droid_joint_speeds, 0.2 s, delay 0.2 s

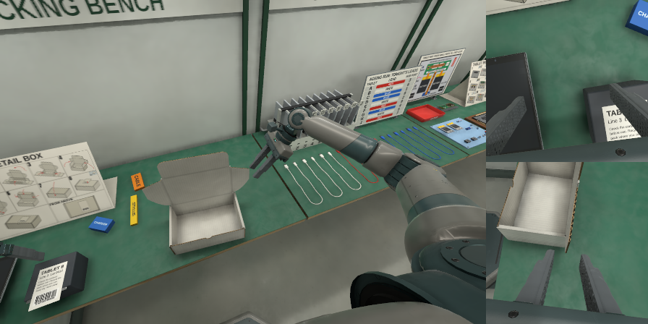R joints 46 51 -48 97 92 -76 -52, 600 -246 191, 4 57 -82, 100 -9 -2, 39. L joints 37 72 -52 92 72 -65 18, 557 574 111, 21 -2 -98, 0 -100 2, 128. Torso joints 827. Base. Camera 131 -26 774, 65 -24 -72, -34 -94 0

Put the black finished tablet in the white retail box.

[0.00, 0.00, 0.00, 0.00, 0.00, 0.00, 0.00, 0.70, 0.19, -0.29, -0.01, -1.02, 0.05, -0.25, -0.76, 0.00, 0.000, 0.000, 0.000, 0.00]
